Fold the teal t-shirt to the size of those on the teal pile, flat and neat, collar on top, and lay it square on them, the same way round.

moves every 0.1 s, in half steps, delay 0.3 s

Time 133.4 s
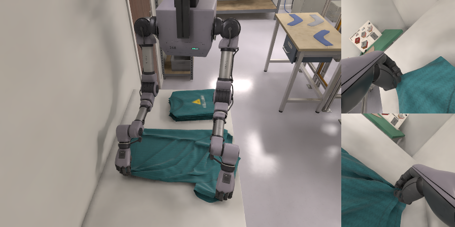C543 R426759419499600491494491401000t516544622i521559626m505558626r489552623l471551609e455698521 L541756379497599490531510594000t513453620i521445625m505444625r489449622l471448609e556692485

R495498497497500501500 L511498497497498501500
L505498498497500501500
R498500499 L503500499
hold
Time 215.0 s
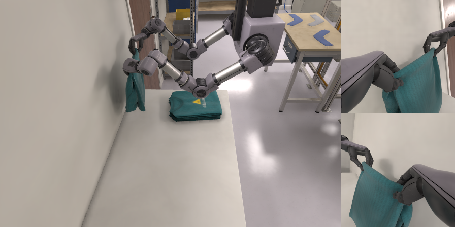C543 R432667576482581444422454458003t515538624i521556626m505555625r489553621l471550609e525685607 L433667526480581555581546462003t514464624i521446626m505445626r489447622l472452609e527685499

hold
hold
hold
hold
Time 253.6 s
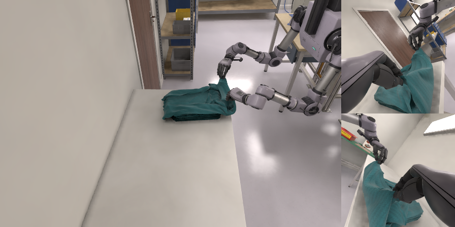C543 R577727585472583451458444429000t513540625i521552626m505554627r489547622l472548610e678720625 L578727525469583547545556430000t514460625i521445627m505446627r489453622l472452609e681720490

R458526498503502499500 L457526500496500498500
R461526497504500497500 L460526499496500498500
R462524498504500497500 L463526501
R467522498 L469522499496498498500
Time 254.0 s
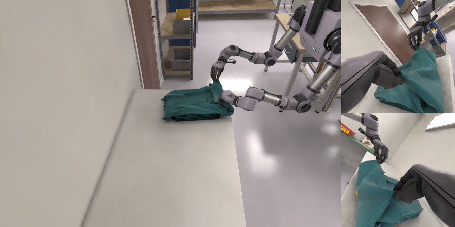C543 R566732585473584454457446427000t513540625i521552626m505554627r489547622l472548610e667716622 L567732525471585545547553429000t514460625i521445627m505446627r489453622l472452609e671716493

R476520499503502499500 L474518498
R479518500504500500500 L478518499
R480516499 L481516501498500499500
R482512500503500499500 L483512502
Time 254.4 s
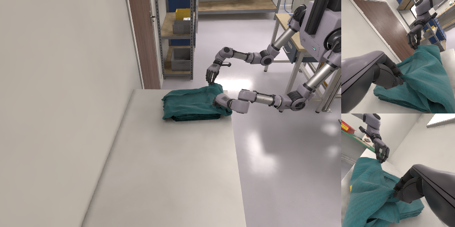C543 R558738584474585455457448426000t513540625i521552626m505554627r489547622l472548610e659713620 L560738525472586543548551428000t514460625i521445627m505446627r489453622l472452609e663713495

R491508500 L490508502
R497502501500502500500
hold
hold
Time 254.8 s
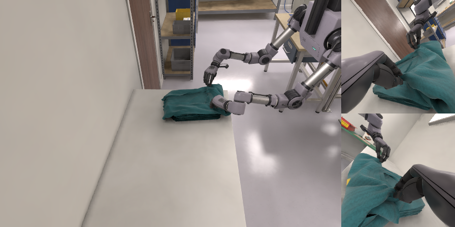C543 R554741584475587457457450425000t513540625i521552626m505554627r489547622l472548610e655710619 L556741525473586542548550428000t514460625i521445627m505446627r489453622l472452609e658710495

hold
hold
R498500499 L498500499
L496500498
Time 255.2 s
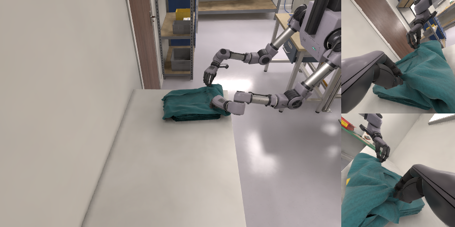C543 R554741584474587457456450425000t513540625i521552626m505554627r489547622l472548610e655710619 L556741525472586542548550428000t514460625i521445627m505446627r489453622l472452609e658710495

hold
hold
hold
hold
hold
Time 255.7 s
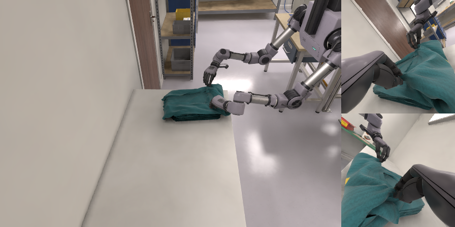C543 R554741584474587457456450425000t513540625i521552626m505554627r489547622l472548610e655710619 L555741525472586542548550428000t514460625i521445627m505446627r489453622l472452609e658710495

Lt508454472
Rt506534482i498481491m500490494r500506501l499505500 Lt506465481i498519490m500511493r499494501l499495501
Rt503507495i500502498m500506498r499514501l497514501 Lt503492495i500500497m500495498r499486501l498488501
Rt502485500i502517501m500512498r498522500l495525501 Lt501515499i501486499m500489497r498478500l496480501
Rt502480500i502520499m500517499r499515499l496517500 Lt501520500i502483499m500483499r499485499l496481500
Rt501479501i502518499m500514500r499509499l498507499 Lt501522501i501484500m500485500r499491499
Rt500491500i501507499m500507500r499506500l499503499 Lt500509500i501494500m500493500r499494500
Rt500498500i500501500m500501500 Lt500502500m500499500
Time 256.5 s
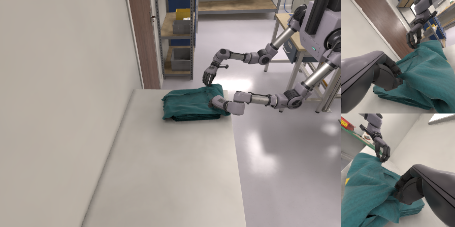C543 R554741584474587457456450425005t515539623i521558626m505560625r488561623l469563611e655710618 L555741525472586542548550428006t515461623i522441625m505440625r488439623l469439610e658710495

L500498500498500499500t500499500i500501500
R498494504 L498494499
R497488505503500499500 L499488497498500499500
R497484505504500497500 L498484495496500498500
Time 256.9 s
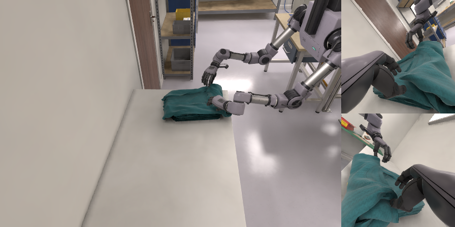C543 R554741584474587457456450426038t515520624i523573625m505573625r487572622l467572610e655710618 L555741525472586542548550428038t515480624i523427625m505427625r487428622l467427610e658710495

R497480505504500497500 L499480493495500497500
R497476505505500496500 L499476493495500497500
R498472508506500497500 L499474493495500497500
R499470506509500496500 L498470495491500495500
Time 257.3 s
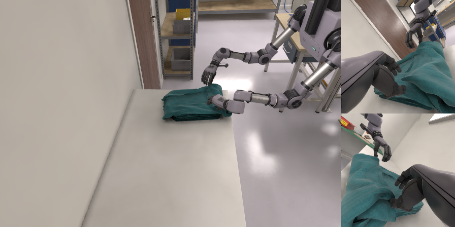C543 R554739585475587458456451425037t515521624i523573625m505572625r487573622l466573610e654710619 L555739524473587540548548427037t515479624i523427625m505428625r487428622l467427610e657710495

R499466506510498494500t500498500i500502500m500502500r500502500l500502500 L500466496489500494500t500502500i500498500m500498500r500497500l499497500
R500466504511498492500t500495500i500505500m500506500r499506500l499505500 L501464498489502494500t500505500i501495500m500494500r499494500l499494500
R504464505513498493500l499505500 L504464497489504492500
R507466504513496493500i500503500 L505466498487504491500
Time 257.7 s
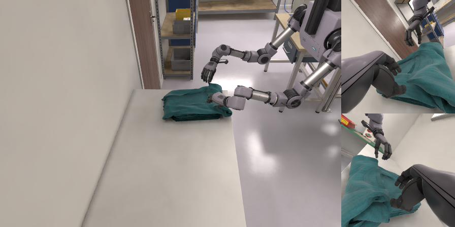C543 R553733587478590462454456423037t515521624i523573625m505572625r487573622l466573610e653709618 L555733522476590536550543425037t515479624i523427625m505428625r487428622l467427610e656709496

R508468502514496491500 L507468499485504490500
R506470501515496492500 L509472500487504491500
R507472499515494492500 L509474500487506491500
R507478499513494493500 L507478499488504493500
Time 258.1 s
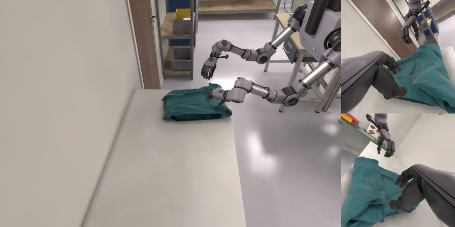C543 R554726588483594470454465418046t515516624i523577625m505578625r486578622l465578610e649707616 L556726521481594528550534421047t515484624i523422625m505422625r486422622l465422610e652707498

R506482501510496494500 L507480499489504494500
R507486499509498496500 L507484499492504494500
R508488498507498495500 L504488500492502494500
R504492497 L503494499
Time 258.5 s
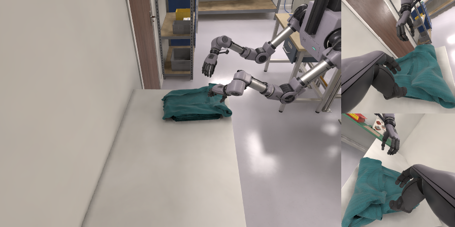C543 R556720588489597479455477414047t515516624i523578625m505578625r486578622l465578610e646704613 L558721521487597519549523416047t515484624i523422625m505422625r486422622l465421610e649704501

hold
L502500501
hold
hold
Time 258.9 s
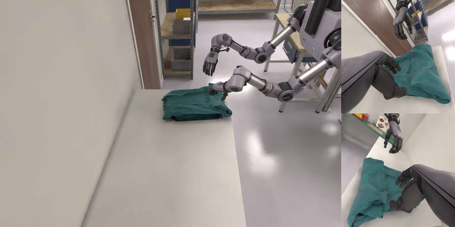C543 R558718588492598484456482412047t515516624i523578625m505578625r486578622l465578610e644702611 L559718521491599514549517414047t515484624i523422625m505422625r486422622l465421610e647702503

hold
B502500500
B509500500
B519500500
B530500500
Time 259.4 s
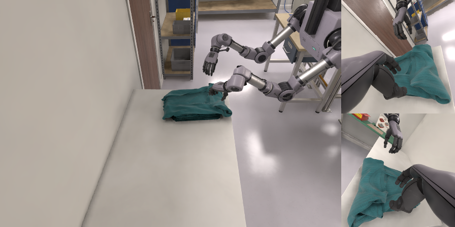C543 R558718588493598484456482412047t515516624i523578625m505578625r486578622l465578610e644702611 L560718521491599514549517414047t515484624i523422625m505422625r486422622l465421610e647702503

B539500500
B547500500
L498500499500502500500 B554500500
B561500500
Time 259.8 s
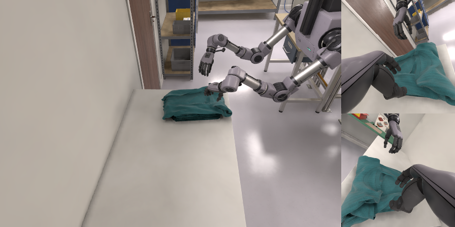C543 R548718588493598484456482412047t515516624i523578625m505578625r486578622l465578610e637702611 L550718521491599515549517414047t515484624i523422625m505422625r486422622l465421610e640702503

L496498500 B565500501
B568500501
B569500500
B567500500
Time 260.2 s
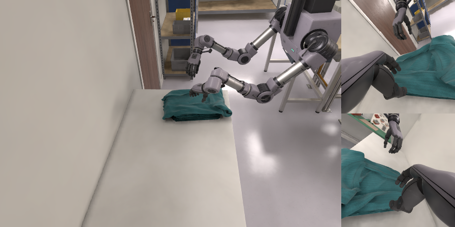C543 R524718588492598484456482412047t515516624i523578625m505578625r486578622l465578610e614702610 L526718520491599515548517414047t515484624i523422625m505422625r486422622l465421610e617702502

B565500500
B560500500
B555500500
B549500500
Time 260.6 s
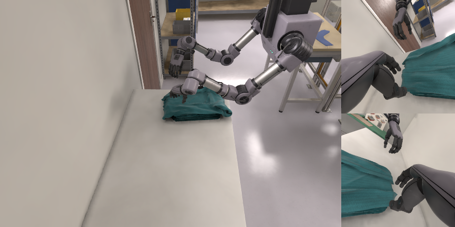C543 R495718587493598484456482412047t515516624i523578625m505578625r486578622l465578610e585702609 L497718519491599515548517414047t515484624i523422625m505422625r486422622l465421610e587702501

B541500500
B530500500
B520500501
B510500501
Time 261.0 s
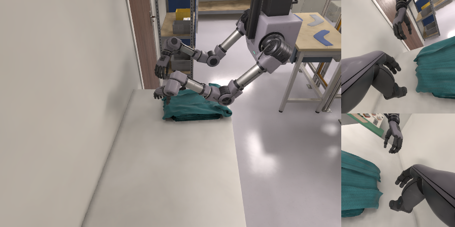C543 R472718586492598484456482412047t515516624i523578625m505578625r486578622l465578610e561702609 L474718518491599515548517414047t515484624i523422625m505422625r486422622l465421610e563702501

hold
hold
hold
hold
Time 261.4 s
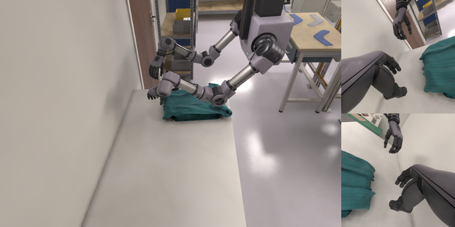C543 R464718585493598484456482412047t515516624i523578625m505578625r486578622l465578610e551702608 L466718518491599515548517414047t515484624i523422625m505422625r486422622l465421610e554702500

hold
hold
R508502498500498500500t500501500r500499500l500501500 L507502504500502500500t500499500m500501500r500501500l500499500
R514504494503494499500t500505500i500496500m500496500r500495500l501497500 L512504507498506499500t500495500i500504500m500504500r500505500l501503500
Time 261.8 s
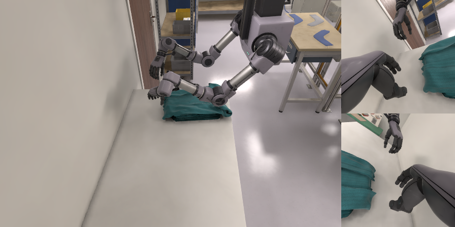C543 R465718586493598484456482412047t515516624i523578625m505578625r486578622l465578610e551702608 L467718518491599515548517414047t515484624i523422625m505422625r486422622l465421610e554702500

R520506492503492499500i500495500m500495500r500495500 L520506509496508498500m500505500
R520506492503492499500m500495500r500496500 L522506509496508498500i500504500m500505500r500504500
R527510492504490497500t500504500m500499500l501497500 L526510511496508498500t500496500m500501500l501503500
R531514489505490498500t501515497i499493499m500497499 L529514513496510498500t501484497i499508499m500503499
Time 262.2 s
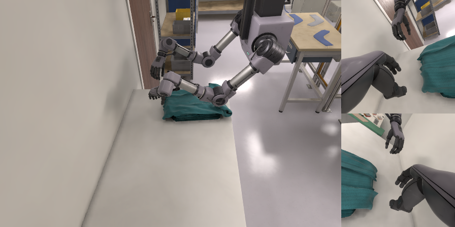C543 R467719585493599485458483411042t515519624i523576625m505576625r487575622l466577610e552703608 L469719519492599514546516413042t515481624i523424625m505424625r487425622l466423610e555703501

R536518487505488498500t499500500i500499500m500499500l500499500 L535518516496512498500t500500501i500501500m500501500l500501500
R539520487505486498500t499496501 L538522518495514497500l500501500
R541526486506486497500 L540526519495516497500
R541530486508486498500 L539530516493514496500t500503500
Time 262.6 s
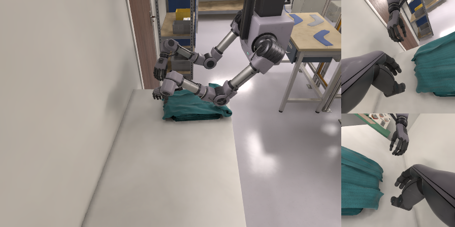C543 R473721583495599487465486407027t516529623i523569625m505572625r487573622l466573610e554705606 L474721521494599512540513409027t516471623i522431625m505428625r487427622l466426610e557705504

R541534488508486498500 L539534516493514496500
R538536488506486497500 L537536515495512497500
R534538491505488498500l500499500 L534538513495512497500
R530538491505492498500 L528538510495510497500
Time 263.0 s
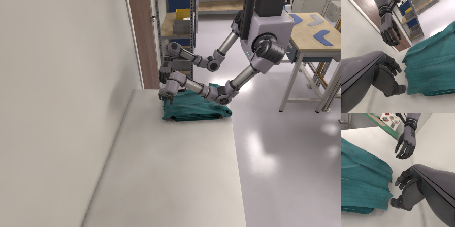C543 R482727580497600492475492404035t515522624i523572625m505572625r487573622l466574610e559708601 L483727525497600508531508405036t515479625i523428625m505428625r487427622l466427610e562708508

R526540493505492498500 L525538509495508497500
R521540495505494498500 L521540507496506498500
R516536495504496500500 L515538506496504500500
R514534496503496499500 L513534505496504500500
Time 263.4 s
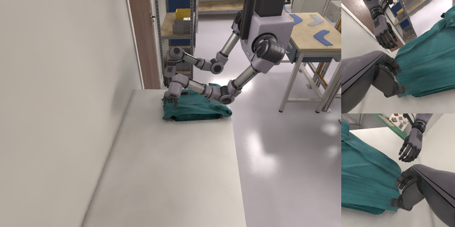C543 R489735578499600496482496402035t515522624i523572625m505572625r487573622l466573610e565711597 L490735527499600504523504403036t515479625i523428625m505428625r487427622l466427610e567711513

R512528499503496499500 L512528504
R509524500 L508524502498502499500
R505520498 L506520501
R504518497502498501500 L504516500
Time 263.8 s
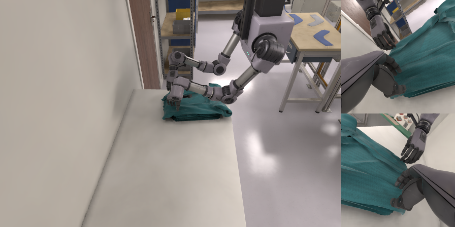C543 R492743577500600499486499401035t515522624i523572625m505572625r487573622l467573610e569713595 L494743528500600501519501402036t515479625i523428625m505428625r487427622l466427610e571712515

L502510501
R500502500500500500500
hold
hold
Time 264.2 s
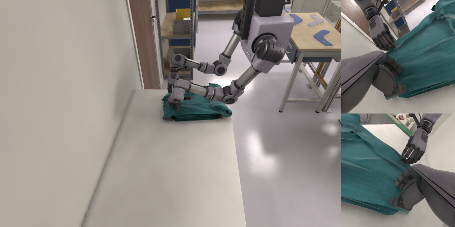C543 R494747577500600500487500401035t515522624i523572625m505572625r487573622l467573610e571713594 L495747529500600501519501402036t515479625i523428625m505428625r487427622l466427610e573713516

hold
hold
R503500499 L503500499500502500500
hold
hold
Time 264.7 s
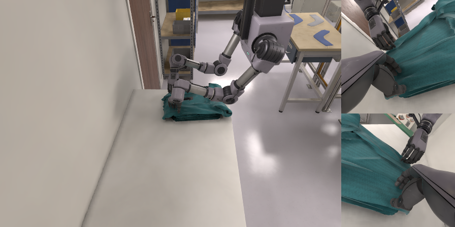C543 R494747577500600500487500401035t515522624i523572625m505572625r487573622l467573610e571713594 L495747529500600500519500402036t515479625i523428625m505428625r487427622l466427610e573713516

hold
hold
R500502500
R500504500 L500502500
R500506500 L500504500
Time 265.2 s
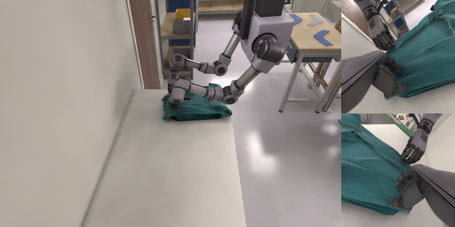C543 R494747577500600500487500401035t515522624i523572625m505572625r487573622l467573610e571714594 L495747529500600501518500402036t515479625i523428625m505428625r487427622l466427610e573713516

R500508500
R502508501
R500506500 L500502500
R500506500
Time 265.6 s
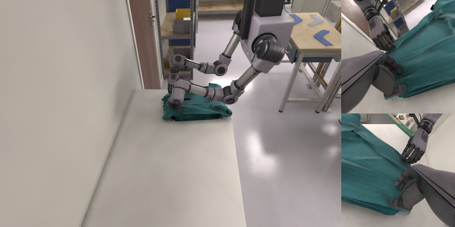C543 R494748577500600500487500401035t515522624i523572625m505572625r487573622l467573610e571714594 L495748529500600500518500402036t515479625i523428625m505428625r487427622l466427610e573713516

R500506500 L500502500
R500506500 L500502500
R500506500t501500500 L500504500
Ri500501500
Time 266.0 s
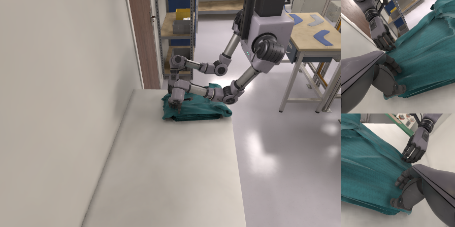C543 R494749577500600500487500401035t515521624i523572625m505572625r487573622l467573610e572714594 L495748529500600501518500402036t515479625i523428625m505428625r487427622l466427610e573713516

Rm500501501
R503506499 L500502500
hold
Rt500503500i500498500m500497500r500497500l500498500 L501504498t500497500i500502500m500503500r500503500l500502500
Rt500508499i500497500m500498500r501494500l501495500 Lt500492499m500502500r501506500l501505500
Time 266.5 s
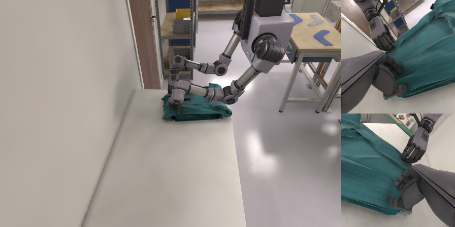C543 R494749577500600500487500401036t515521624i523572625m505572625r487573622l467573610e572714595 L495748529500600501518500402036t515479625i523428625m505428625r487427622l466427610e574713516

Rt502524494i499489498m500494499l501495500 L502502501t501478494i499510498m500505498l501505500
R502508501t504537486i499482495m500490497r500496500l501496500 L502502501t503469489i499516496m500508497r500504500l501505500
Rt503529488m500490497r500497500l501496500 Lt502480493i499511497m500507498r500503500l501504500
Rt501508497i499493498m500494499r500495500l501495500 L500502500t500498500i500503500m500504500r500504500l501504500
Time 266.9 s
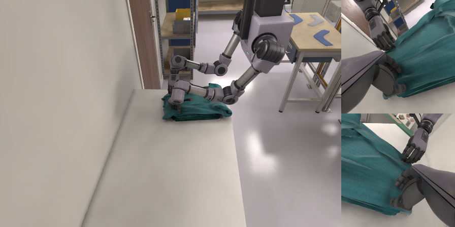C543 R494749577500600500487500401033t515523625i523571625m505571625r487570622l467571610e572714594 L495749528500600501518500402031t515476624i523429625m505430625r487430622l467429610e574714515

Rt500498502i500496500m500498500 L500502500t499506503i500500501m500501501r500504500l501504500
Rt499494503i500498500m500499500r500496500l501497500 L500504500t499508504i500499501m500500501r500504500
R502506501t499493504i500499501m500499501r500497500l501497500 Lt499508503m500500501r500503500l501503500
Rt499493503r500497499 Lt500506502i500498501r500503500
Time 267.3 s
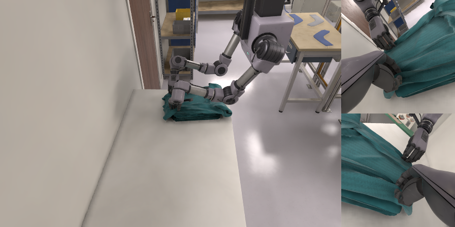C543 R494750577500600500487500401001t517547618i522562623m505563623r488564622l468565610e572714594 L495749529500600501518500402000t517454618i522440623m505437623r488435622l468435610e574714515

Rt499494503i500501501 L502502501t500504502
R503508504t499495502r500498500l500498500 Lt500504502i500498501
Rr500498500 L502504501l500501500
Rt500496501 Lm500500501r500501500
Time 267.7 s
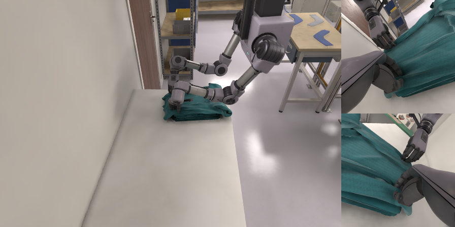C543 R494750577500600500487499401006t516540622i522561624m505562624r488560622l469561610e572714594 L495750528500600500518500402010t516463622i522439624m505438624r488440622l469439610e574714515

R503506504m500500501
Rt500494501i500503501m500502501r500503500l499504500 Lt500503500i500496501m500498501r500497500l499497500
Rt499492501i500504501m500503501r499507500l499506500 Lt500505500i500495501m500496500r499493500l499494500
Rt499492501i500505501m500504501r499508500l499506500 Lt499506500r499493500l499493500
Rt500493501l499505500 Li500494501m500496501
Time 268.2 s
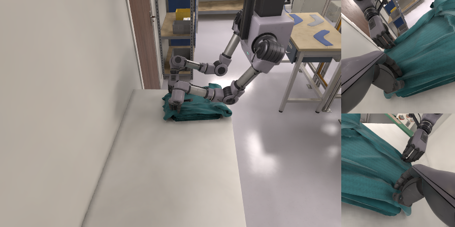C543 R494750577500600500487499401011t516536623i522561625m505562625r488558622l469559610e572714594 L495750528500600501518501402013t516467624i522439624m505438625r488441622l469440610e574714515

Rt500495501i500505501m500504501 Lm500496501
Rt500503500i500501501m500501501r500496500l501497500 Lt500498500i500499501m500501501r500502500l500502500
Rt501512497i500496499m500498500r501493500l501493500 Lt501488498i500503500m500501500r500505500l501506500
Rt502521494i499492498m500496499 Lt502476492i499509497m500505498
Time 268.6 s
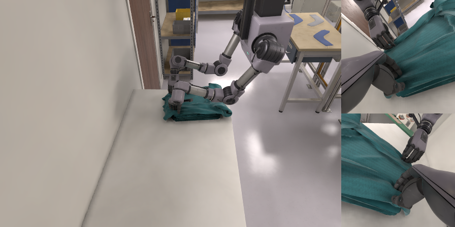C543 R494750577500600500487500401020t515528624i522563625m505564625r488566622l468566610e572714595 L495750528500600501518501402022t515472624i522437624m505435624r488434622l468433610e574714515

Rt502522492i499490496m500495498 L502504501t504468486i499515494m500508497r500504500
Rt503525488i499485494m500492497r500498500 Lt504470484i499518493m500509497l500502500
Rt504527485i499482493m500491497r500498500l500499500 Lt504474485i499517493m500508497r500502500
Rt504528483i498481492m500491497 Lt505475485i498519492m500508497r500502500l500502500
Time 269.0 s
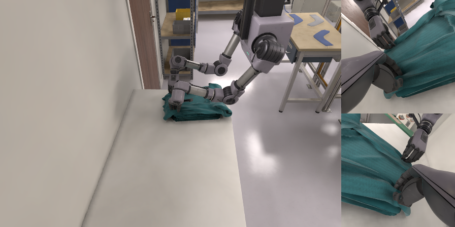C543 R494750577500600500487499401005t516541621i522560624m505562624r488560622l469560610e572714595 L495750529500600501518501402001t516456620i521442623m505438623r488438622l469438610e574714515

Rt504530482i498479491m500490496r500497500l500498500 L502504501t506475485i498520492m500509497r500503500l501503500
R502508501t505530482m500490496l500498500 Lt506475484i498521491r500503500
Rt505531481i498478491m500489496r500497499l500498500 Lt506474484i498521491m500510497r500503500l501503499
Rr500497499 Lt506473483i498522490m500510496
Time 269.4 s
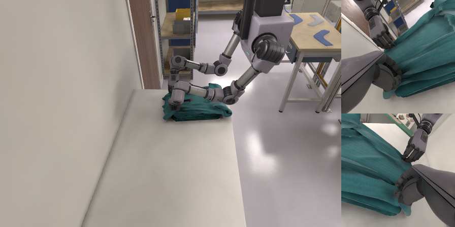C543 R494750577500600500487500401001t516544620i522560624m505560624r488559622l469559610e572714595 L495750529500600501518501402000t514452619i522441624m505441623r488441622l469440610e574714515

Rr500497499l500498500 Lm500510496r500502500
R503506504t505532480i498477490m500489495r500496500 Lt506472483i498522490m500511496l500501500
L502504501
Rm500488495 Li498523490r500501500l500501500
Rl500499500 Lt507472482m500512495r500502500l500501500
Rt505533480 Lt507471482l500501500
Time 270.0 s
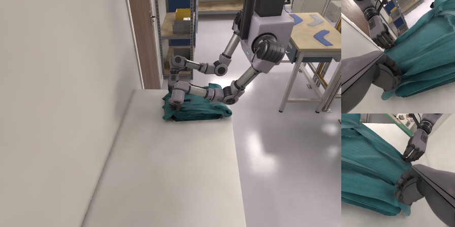C543 R494750577500600499487499401000t516544621i522560625m505559624r488557622l470556610e572714595 L495750529500600501518501402000t514452619i521442624m505442624r489445622l470444609e574714515

Ri498476490r500497499 Li498524489l500501500
Lm500512494l500501500
Rm500488495 Lt507470481m500513494r500501499l500501500
Rt505534479i498475489r500497499l500499500 Ll500501500
Rm500488495
Rm500487495r500496499 Lr500501500
Rl500499500
Rt505535478i498475488m500487494
Li498525488
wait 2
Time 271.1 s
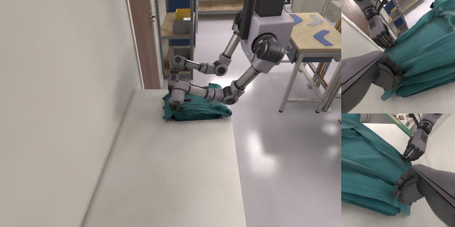C543 R493750577500600499487499401000t516543622i521559625m505558625r489555623l471554610e572714595 L495750529500600501518501402000t514452620i521442625m505442625r489449621l471447609e574714515

R501500503 L500496500500498500500l500501500
R498492504498500499500 L497488501502498501500
R494482503496502500500 L491480500504498502500
R486476504496502500500i498474488 L487476500504498502500
R480478503493502501500 L481478497506498501500
R476484503493504501500r500497499 L475484496508496502500
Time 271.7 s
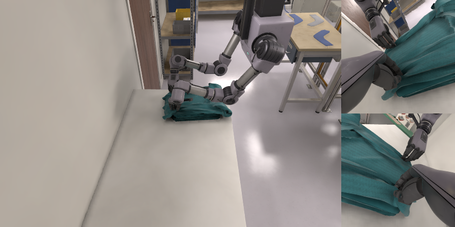C543 R493748577500600498487498401000t516543622i521559626m505558625r489555623l471553610e571714595 L495748529500600502519502402000t514452620i521442625m505442625r489449621l471448609e574714515

R471490503493504501500t505536478m500487494l500499500 L471490496508496502500
R465492502490504502500 L465492497510496503500
R458492503490504502500 L458492498510496503500
R456494502490504502500r500497499 L454494496510496503500
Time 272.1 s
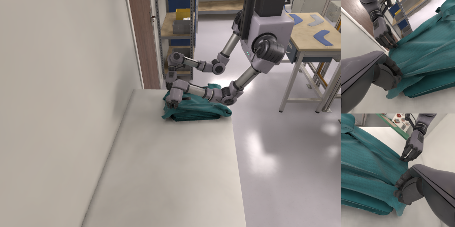C543 R489744578500600494484494401000t516543622i521559626m505558625r489554623l471553610e568713598 L490744528499600506521506402000t514452620i521442625m505442625r489449621l471448609e571713513

R454496501489504503500i498473487r500496499 L453496495510496503500
R454498501491504504500 L455498495510496503500
R459498501494504503500 L462498496507496504500
R466500500495504502500m500486493 L465500497505496503500
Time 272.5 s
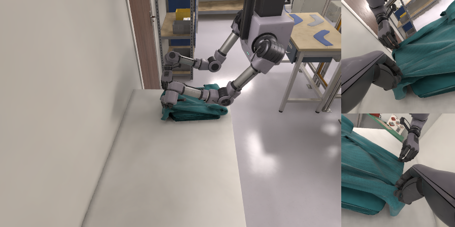C543 R481743578499599486482486403000t516544622i522559626m505558625r489554623l471553610e562710602 L481742528497599513523513404000t514452620i521442625m505442625r489449621l471448609e565710508

R470500500495504502500 L471500498505496503500
R477500501 L476500499
R487500500497502501500 L487500500502500501500
hold
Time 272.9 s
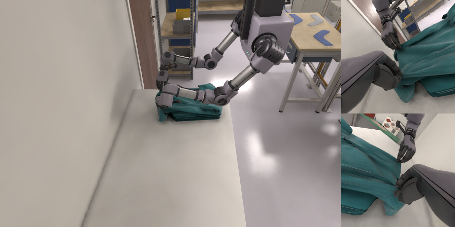C543 R472743578497598482479481404000t516544622i522559626m505558625r489554623l471553610e556706605 L473742527495598518526519405000t514452620i521442625m505442625r489449621l471448609e558706504

hold
hold
hold
hold
